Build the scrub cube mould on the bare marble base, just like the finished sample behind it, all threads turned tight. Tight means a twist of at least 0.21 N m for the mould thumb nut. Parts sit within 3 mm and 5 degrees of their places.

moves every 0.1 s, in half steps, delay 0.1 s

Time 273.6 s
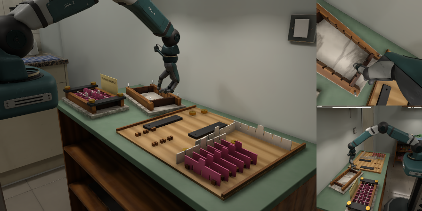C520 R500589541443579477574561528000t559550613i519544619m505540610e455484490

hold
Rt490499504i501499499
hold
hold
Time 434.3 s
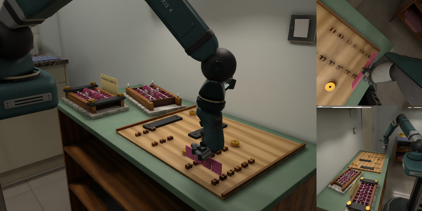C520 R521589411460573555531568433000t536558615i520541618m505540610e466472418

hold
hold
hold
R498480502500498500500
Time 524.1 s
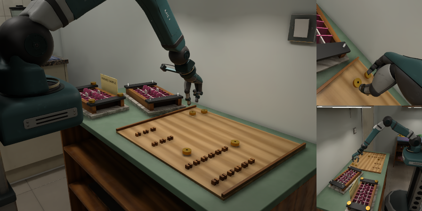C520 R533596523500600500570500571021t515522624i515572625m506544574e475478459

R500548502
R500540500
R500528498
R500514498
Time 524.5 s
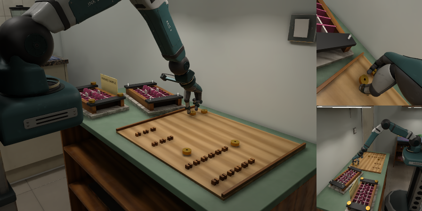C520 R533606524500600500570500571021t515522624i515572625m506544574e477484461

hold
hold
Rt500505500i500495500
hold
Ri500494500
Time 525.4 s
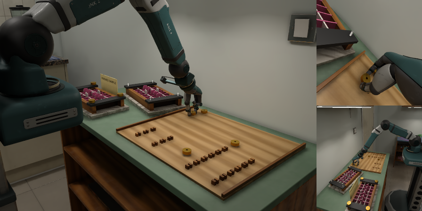C520 R533606524500600500570500571014t515526624i515567626m506544574e477485461

Rt501510498i502489497m500500497
Rt501511497i502488497m500500497
Rt501512497m500500497
Rt501512497m500500497
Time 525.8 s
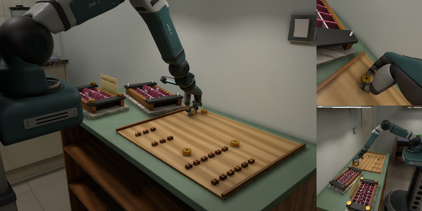C520 R533607524500600500570500571012t515527624i516565625m506544571e477485462

Rt501510498i501490498m500500497
Rt500506499i500494499m500500497
R500496500t500505499i500495499m500500497
R500482500m500500497
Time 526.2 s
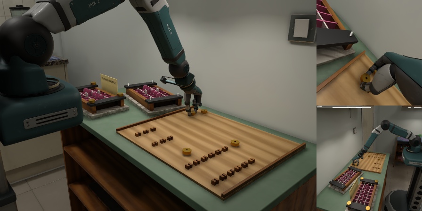C520 R533606524500600500570500571013t515527624i515565626m506544568e477484461

R500462500
R500436500
R494418502
R476414507500496500500t501506499i501494498
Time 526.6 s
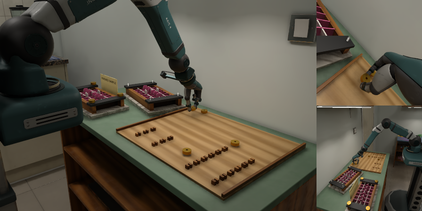C520 R533597524500600500570500571013t515527624i515565626m506544565e474476458

R447422511498490500500i501493498
R417450517498484500500t501507498
R394480524498482500500t501509498i501492498m500501499
R382496527500480500500i501491498m500501498
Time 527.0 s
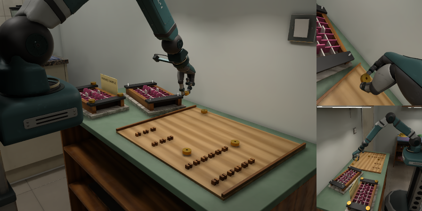C520 R520584526501600500564500577013t515527624i515565625m506544565e464466457

R380500529500478500500t501508498i501492498
R388502525500480502500t501509498i501491498
R400502522500482502500t501510498i502490498m500500499
R425502517500488502500t501511497i502489497
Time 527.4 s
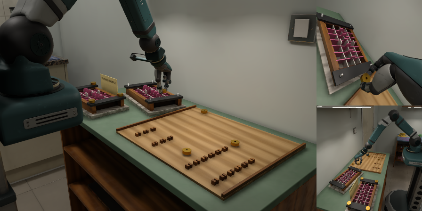C520 R497584531501600500552500585013t515527624i515565625m506545563e455462459

R449500513500492502500t501512497i502488497
R473500508t501511498i501490497
R488500503t501507499i501493498
Rt500505499i500495499m500500501
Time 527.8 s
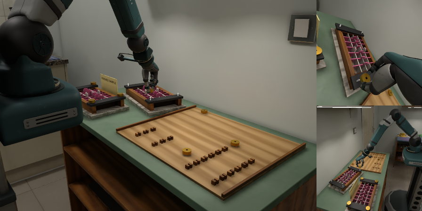C520 R488584533500600500548500588013t515527624i515565626m506545563e452461460

Rm500500502
hold
Rt501505499m500499502
R500502500
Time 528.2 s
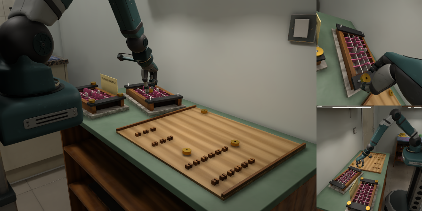C520 R488584533500600500548500588013t515527624i515566626m507545564e452461460

R502506502
R502510502
R502510504
R502510504
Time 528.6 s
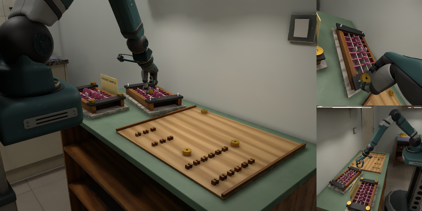C520 R488585534500600500548500588013t516527624i515566626m507544565e453462460

R502510504
R502512502
R500512500
R500510500
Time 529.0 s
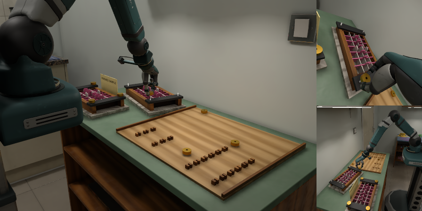C520 R489588534500600500548500588013t516527624i515566626m507544565e454464462

R500510500
R500508500
R500508500
R500508500
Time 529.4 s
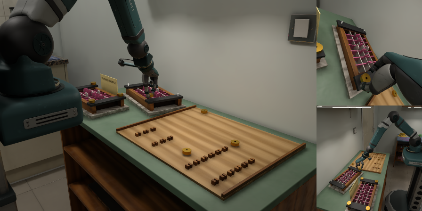C520 R489590534500600500548500588013t516527624i515565626m507544565e454465463

R500508500
R500510500
R500508500
R500504500
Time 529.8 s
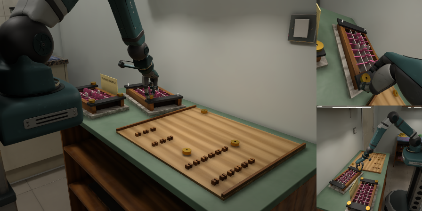C520 R489592534500600500548500588013t516526624i515565626m507544565e455466464

Rt500507498i501494498
Rt500509498i501493498m500501500
Rt500510498i501492498m500501499
R500502500502506504500t501511497i502490497m500501498
R500502498509522513500t501512497i502489497
R500502496517538523500
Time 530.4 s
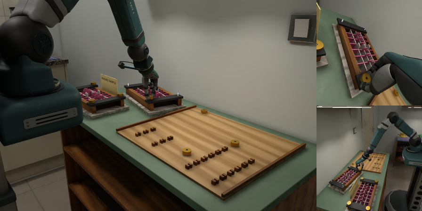C520 R488592534498600501551500586013t515527624i515564625m507545564e455466464

R500502494520544525500m500500499
R502502494522546525500
R502504492526546526500
R500504492533546524500
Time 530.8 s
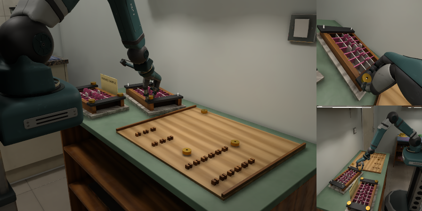C520 R488592534483597519575500566011t513528624i516565625m507545563e456466463

R501506490537544524500
R500506492535538520500
R500504494521522511500t504510498i501488497
hold
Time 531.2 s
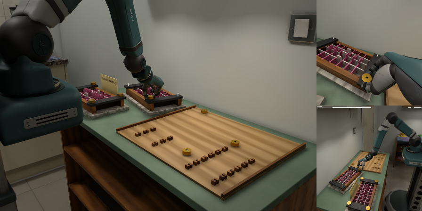C520 R488592534478586547590500543011t513529624i516565625m507545563e457468464

hold
hold
Rt502506499i501493498
Rt500501500i500499500
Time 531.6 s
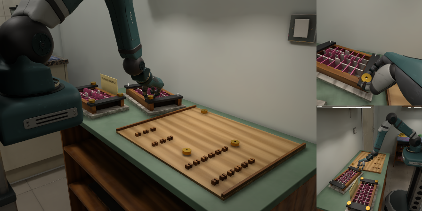C520 R488592534478585548591499542012t515528624i515566626m507545563e457468464

Rt500498500i500502500
Rt500496500i500504500
Rt500493500i500507500m500500502
Rt500495500m500499506
Ri500503499m500498507
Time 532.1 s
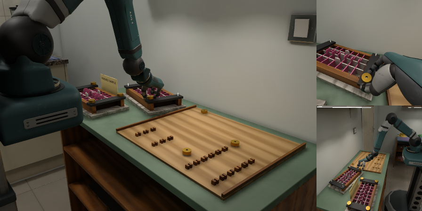C520 R488593534478585548591500542021t514522624i515572626m507544565e457469464

Rm500499507
Rm500500506
hold
Ri500500501
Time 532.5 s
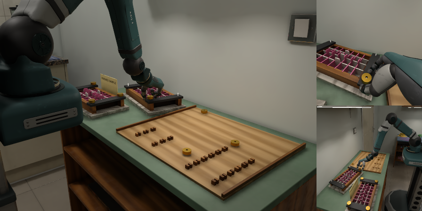C520 R488592534478585548591500542021t514522624i515573625m507543573e457469464

hold
R500500502492494498500
R500498506477478489500
R500496508467462480500
R498496508465456476500
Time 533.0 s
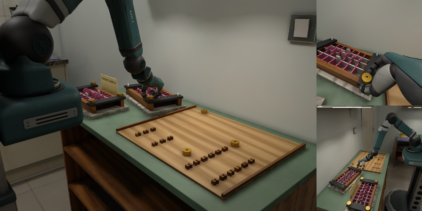C520 R488593534479591537586500551021t514522624i515573626m507543574e457467464

R498496506467456476500
R498498506473456476500
R496498506478454475500
R496498506480454473500
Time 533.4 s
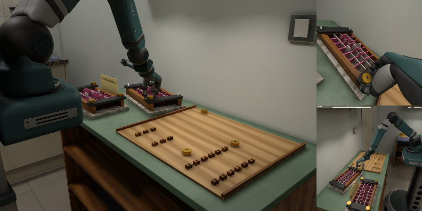C520 R488593534488599511565500576021t514522624i515573626m507543574e455467464

R496496504483462477500
R498496502491480487500
hold
R498500500500500500500
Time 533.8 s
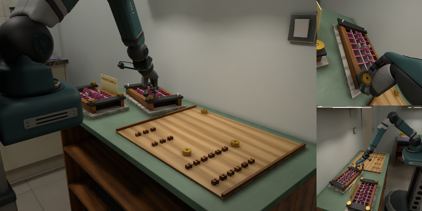C520 R488592534500600500547500588021t514522624i515573626m507543574e454466464

hold
R496500498
R489498491500498500500
R489498481500500500500
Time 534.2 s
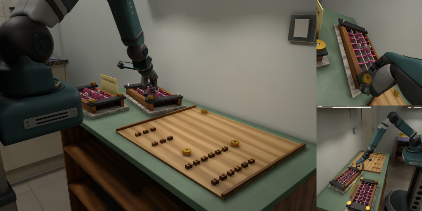C520 R487592534500600500547500588021t514522624i515573626m507543574e454466464

R506498466500504500500
R517500455500508500500t501500500
R509502450i501493499
R492502459i501490499
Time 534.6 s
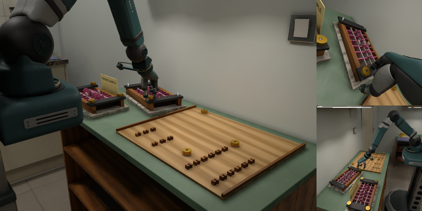C520 R489592526500600500550500587024t515522624i514578626m507543574e455463461

R475500482500498500500i501490498
R465500508500494500500i500496499
R464500532500490500500i500501500
R471502546498490500500
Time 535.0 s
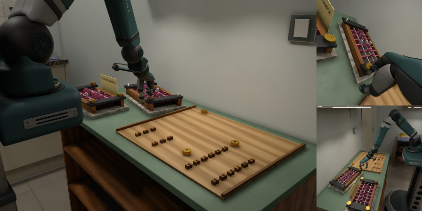C520 R483592526500600500547499588017t515522624i515565624m507543574e452462461

R487502551i500508502
R508502541i500509502
R525500518500504500500
R535500492500506500500i500501500
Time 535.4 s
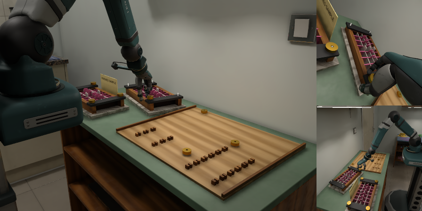C520 R483592533500600500545500589021t515522624i516574626m507543574e452465464

R536500470500510500500i500499500
R529500456500510500500
R511500449i499493499
R493500455500502500500i500490499
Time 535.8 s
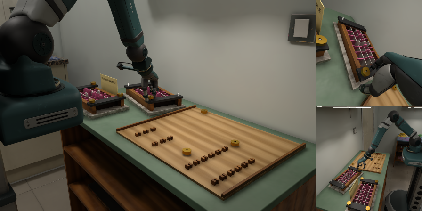C520 R489592528500600500550500587025t515522624i515580626m507543574e455464462

R473500480500498500500i501490499
R465502508500492500500
R466502532500490500500i500501500
R471502546500490500500
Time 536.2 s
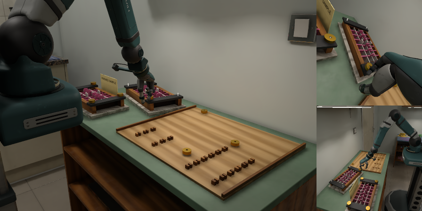C520 R483592526500600500547500588017t515522624i516564624m507543574e452462461

R487502551i500509501
R508502541i500510501
R525500518500502500500i500505501
R533498492500506500500i499500500
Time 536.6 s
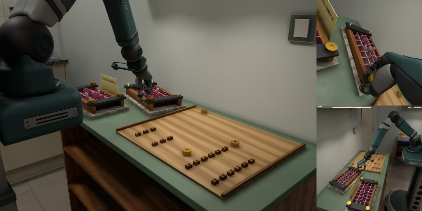C520 R483592533500600500545500589022t515522624i516574625m507543574e452465464

R534498468500510500500
R529500456500510500500
R513502449i500493499
R493500457i501490499
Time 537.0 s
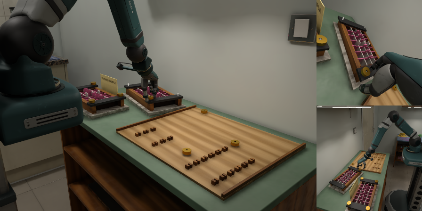C520 R489592526500600500550500587024t515522624i514578625m507543574e455464461

R473500480500498500500i502491499
R465500508500494500500i501498500
R466502532500490500500i500501501
R471502546500490500500i500505501
